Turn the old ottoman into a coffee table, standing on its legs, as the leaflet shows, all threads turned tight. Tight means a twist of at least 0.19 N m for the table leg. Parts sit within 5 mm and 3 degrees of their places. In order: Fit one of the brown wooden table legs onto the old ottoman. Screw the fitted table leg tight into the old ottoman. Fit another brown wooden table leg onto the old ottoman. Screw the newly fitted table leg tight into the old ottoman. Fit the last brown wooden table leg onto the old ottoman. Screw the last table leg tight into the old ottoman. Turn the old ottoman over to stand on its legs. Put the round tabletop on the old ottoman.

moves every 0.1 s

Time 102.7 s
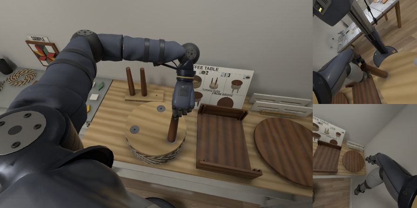C552 R619549261500600500562500578096t515488623i521606624m504606625r487607622l472604602e623541174 L520620332501600500527500596010t516470624i515435625m507455563r490457556l478458551e453561352 E537552

L499500500501551501500
L500500500500549500500e534489500
Re500499500 L499500500500542500500e528482499
L499500500500532501500e521479499
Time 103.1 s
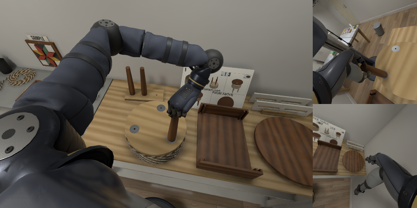C552 R619548261500600500562500578096t515488623i521606624m504606625r487607622l472604602e623541175 L520619332501600499583500556010t516470624i515435625m507455563r490457556l478458551e468554352 E537552

L499500500500517501500
hold
hold
Lt500469488i506533485
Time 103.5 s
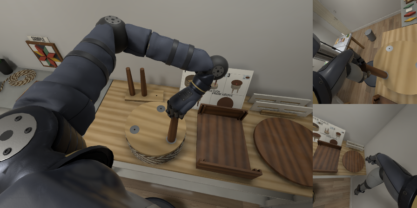C552 R619550261500600500562500578096t515488623i521606624m504606625r487607622l472604602e623542175 L520620332500600499591501542010t516470624i515435625m507455563r490457556l478458551e471552352 E537552

L499500500500498500500t500484495i503517495
L499500500500496500500t501500500i500499500
L499500500500492500500t501501500i500498500
L499500500500485500500t501502500i500497500e493499501
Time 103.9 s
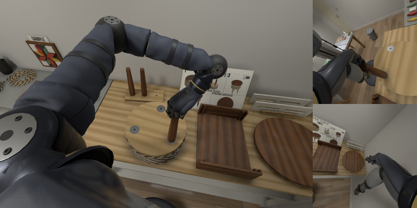C552 R619549261500600500562500578096t515488623i521606624m504606625r487607622l472604602e623542175 L520620332500600500588501548013t516473624i515433625m507455563r490457556l478458551e470553352 E537552

L499500500500470499500t501503500i500497500
L499500501500457499500i499497500
L499501500500450500500t500504500i500499500m500500501r500501501l500500501e467502502
L499500500500449500500t499502500m500501505r500502504l501502503
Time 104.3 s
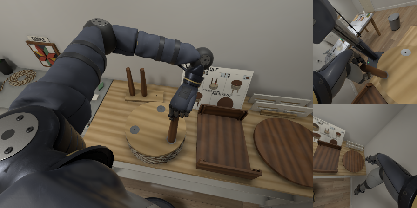C552 R619550261500600500562500578096t515488623i521606624m504606625r487607622l472604602e623542175 L520621332500600500548500588018t516476624i515430625m507455563r490457556l478458551e460553353 E537552

L500499500500449499500m500501506l501502505
L500499500500448499500m499500506r500501507l500501503e454500495
L500499499500448499500i500499500m499500506r500501505l500500502
L500499499500449499500m500500505r500501504l500500502
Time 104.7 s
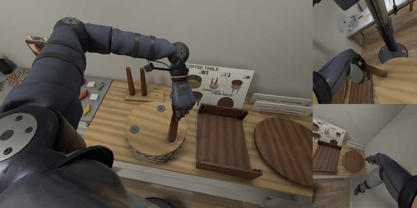C552 R619549261500600500562500578096t515488623i521606624m504606625r487607622l472604602e623541175 L520620332500600501474499596019t516477624i515430625m506456570r490459563l478460555e441553351 E537552

L499500500500449499500m500501503r500500502e455496488
L499500500500449499500m500500502r500500502l500500502
L500499499500455499500l500500502
L501499499500461499500
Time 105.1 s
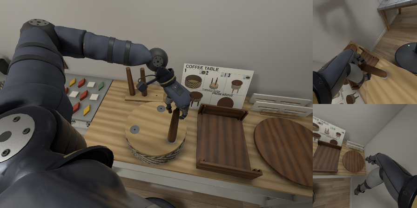C552 R619549261500600500562500578096t515488623i521606624m504606625r487607622l472604602e624541175 L520621332499600501416499554019t515477624i515429625m506457574r490460566l478460558e425552346 E537552

L501499499500463499500e485492492
L500500499500465500500l501500501
Re499499499 L500500499500467500500e490508495
Re499499500 L500500499500466500500e492520496
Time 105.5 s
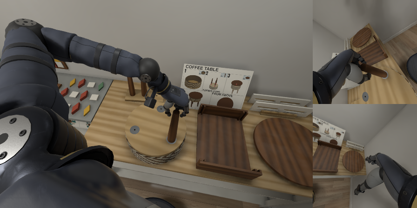C552 R619550261500600500562500578096t515488623i521606624m504606625r487607622l472604602e623541174 L520621332499600500400499506019t515477624i515429625m506457574r490460566l479460559e419551344 E537552

L500500500500463500500e497525498
L500499501501460499500e507526501
L501500501501461499500e514525505
L501499501500465500500
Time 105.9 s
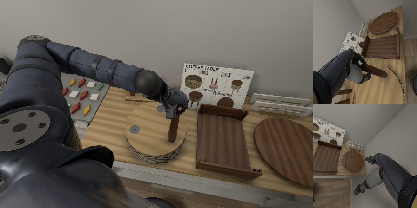C552 R619549261500600500562500578096t515488623i521606624m504606625r487607622l472604602e623541174 L520620332500600500412500452019t515477624i515429625m506457574r490460566l479460559e421562344 E537552

L501500500500476500500
L501500500501489500500
hold
hold
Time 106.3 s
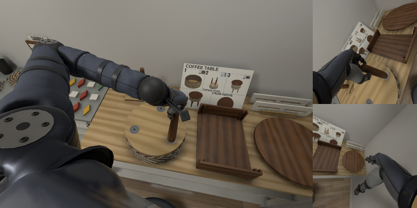C552 R619549261500600500562500578096t515488623i521606624m504606625r487607622l472604602e623541174 L520620332500600501425501434019t515477624i515429625m506457574r490460566l479460559e426564346 E537552

hold
Li500501500
L501500500499501500500t499491500i500509500
L501500500499503500500t499488500i500512500
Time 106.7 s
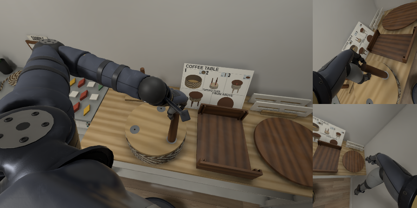C552 R619549261500600500562500578096t515488623i521606624m504606625r487607622l472604602e623541174 L520620332500600500425500434017t515476624i515431626m506457574r490460566l479460559e426564346 E537552

L500500500499505501500t500494500i500507500
L499500500500506500500t501491497i501508497m500500499r500500499l500500499
L499501500500508500500t503478492i504521491m500500497r500500497l500500498
L500501500500512500500t503467485i506532484l500500497
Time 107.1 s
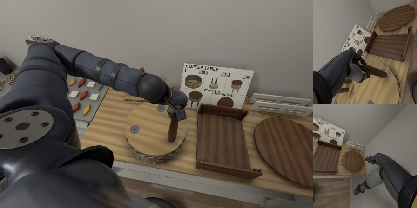C552 R619549261500600500562500578096t515488623i521606624m504606625r487607622l472604602e623541174 L520620332500600500419500441011t516471624i515435625m506456573r490460565l479460558e424563345 E537552

L500500500500524500500t502468486m500500497r500500497
L499500499499536500500t502467486i506533485m500500497r500500497l501500498e484487492
L500500499499540500500m500500497r500500497l501499498
L500500500500539500500m500500497r500500497l501499498
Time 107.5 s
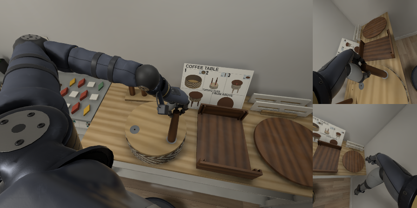C552 R619549261500600500562500578096t515488623i521606624m504606625r487607622l472604602e623541174 L520620332499600500401499483010t516471624i515435625m506456569r490460561l479460555e418559343 E537552

L499500500500538500500
L500500500500538499500m500500497r500500497l500500498
L500500500500539499500
L500500500500540500500m500500497r499499498l500500498
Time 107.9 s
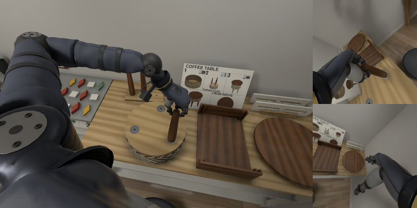C552 R619549261500600500562500578096t515488623i521606624m504606625r487607622l472604602e623541174 L520620332500600501408499538010t516471624i515435625m507456566r491460558l479459553e421559344 E537552

L500500500500545501500e528503513
L500500500500550501500
L500500500500552500500m500499499r500499499l500499499
L499500500500552500500e544502513
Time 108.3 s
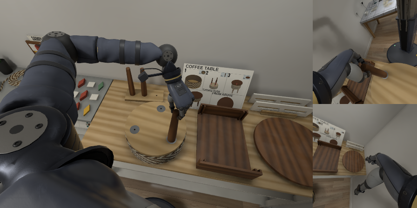C552 R619549261500600500562500578096t515488623i521606624m504606625r487607622l472604602e623541174 L520620332500600501455499589010t516471624i515435625m507456564r490459557l479459552e435561349 E537552

L499500500500552500500
L499500500500552501500t501468486r500498499
L500500500500551501500e544496505
Re501501501 L499500500501551500500
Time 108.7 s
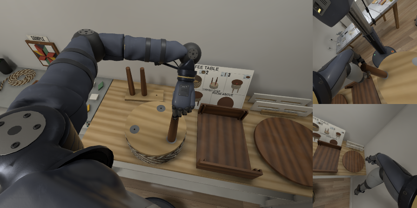C552 R619549261500600500562500578096t515488623i521606624m504606625r487607622l472604602e623541174 L520620332500600500529500596010t515471624i515435625m507455563r490457556l478458551e454561352 E537552

L499500500501551500500e538492501
L500499500501549501500e534485500
L500499500500541501500e530476499
L499499500500530500500e520479499
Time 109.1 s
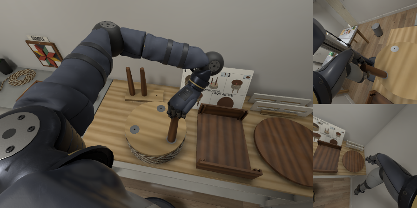C552 R619549261500600500562500578096t515488623i521606624m504606625r487607622l472604602e623541175 L520620332500600500584500554010t515471624i515435625m507455563r490457556l478458551e468554352 E537552

L499500500500516500500
hold
hold
hold
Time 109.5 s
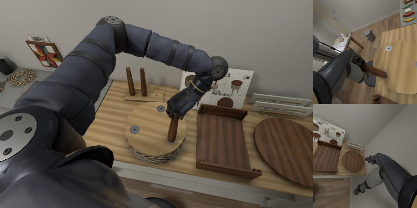C552 R619550261500600500562500578096t515488623i521606624m504606625r487607622l472604602e623542175 L520621332500600500591500542010t515471624i515435625m507455563r490457556l478458551e471553352 E537552

L500499500500498500500t501478493i504523492
L499499500500496500500t500495499i501506499
L499500500500491499500t500501500i500499500
L500500500500485499500t501502500i500498500
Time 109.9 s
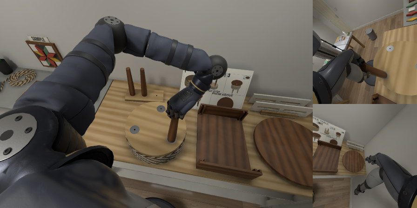C552 R619550261500600500562500578096t515488623i521606624m504606625r487607622l472604602e623542175 L520621332500600500588500548012t514472624i515434626m507455563r490457556l478458551e470553352 E537552

L500500500500471500500t501503500i500497500e485501502
L499500500500457500500t501504500i500497500
L499500500500450500500i500497500e466501502
L499500500500448500500i500499500m500501504r500501504l500501501
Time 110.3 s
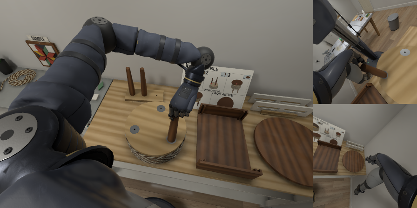C552 R619549261500600500562500578096t515488623i521606624m504606625r487607622l472604602e623541175 L520620332500600501549499587018t515476624i515430626m507455563r490457556l478458551e460553353 E537552

L499499500500448499500m500501507l501502505
L499499500500449499500m500502507r500502507l500501504e455502495
L500500500500449499500m500500506l500501503
L500500499500448499500m500500504r499500503l500500502e455496490
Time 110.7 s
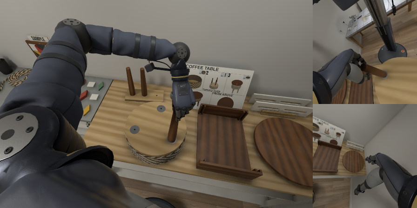C552 R619549261500600500562500578096t515488623i521606624m504606625r487607622l472604602e624541175 L520621332499600501475499597018t515477624i515430626m507457571r490459563l478460555e442554351 E537552

L500500499500448499500r500500502
L500499500500450499500m500500502r500500502l500500502
L500499500500455499500e468494487
L500499499500460499500r500500502l500500502
